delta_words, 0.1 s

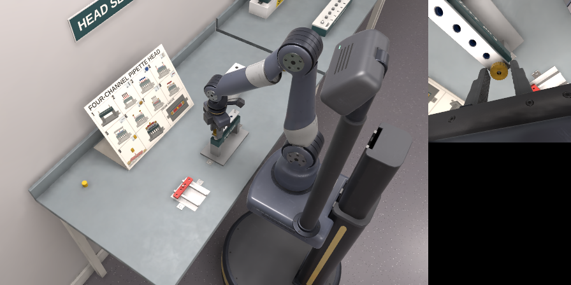R 14 1115 904, 0 100 1, 50 1 -87, 34. Base. Camera 1262, 0 79 61, 100 -1 0

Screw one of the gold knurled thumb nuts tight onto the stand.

R up 1 ccw 28 tipright 1 B500500500
